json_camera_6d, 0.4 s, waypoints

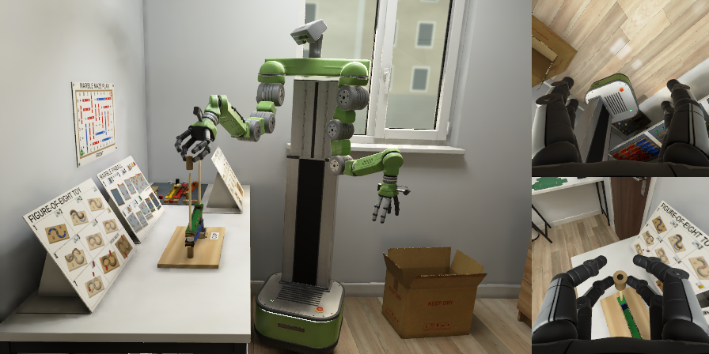R -247 -75 1253, -30 72 -63, -94 -11 33, 36, tips 18 -26 147, 18 26 146, -18 16 149, -18 -17 149. L 525 169 1706, -4 97 22, -66 14 -74, 126, tips 18 74 147, 18 -74 147, -18 -74 147, -18 74 147. Base. Camera 1350, 4 -97 -22
{"right": {"position": [-0.247, -0.075, 1.253], "rotation": [-0.168, -0.687, -0.707, -0.939, -0.107, 0.327], "gripper": 0.036, "thumb": [0.018, -0.026, 0.147], "index": [0.018, 0.026, 0.146], "middle": [-0.018, 0.016, 0.149], "ring": [-0.018, -0.017, 0.149]}, "left": {"position": [0.525, 0.169, 1.706], "rotation": [0.750, 0.172, -0.638, -0.660, 0.142, -0.738], "gripper": 0.126, "thumb": [0.018, 0.074, 0.147], "index": [0.018, -0.074, 0.147], "middle": [-0.018, -0.074, 0.147], "ring": [-0.018, 0.074, 0.147]}, "base": [0.000, 0.000, 0.000]}

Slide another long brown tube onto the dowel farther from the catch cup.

{"right": {"position": [-0.247, -0.071, 1.255], "rotation": [-0.173, -0.687, -0.706, -0.936, -0.109, 0.335], "gripper": 0.036, "thumb": [0.018, -0.026, 0.147], "index": [0.018, 0.026, 0.147], "middle": [-0.018, 0.004, 0.145], "ring": [-0.018, -0.006, 0.145]}, "left": {"position": [0.525, 0.169, 1.706], "rotation": [0.750, 0.171, -0.639, -0.660, 0.142, -0.738], "gripper": 0.126, "thumb": [0.018, 0.074, 0.147], "index": [0.018, -0.074, 0.147], "middle": [-0.018, -0.074, 0.147], "ring": [-0.018, 0.074, 0.147]}, "base": [0.000, 0.000, 0.000]}
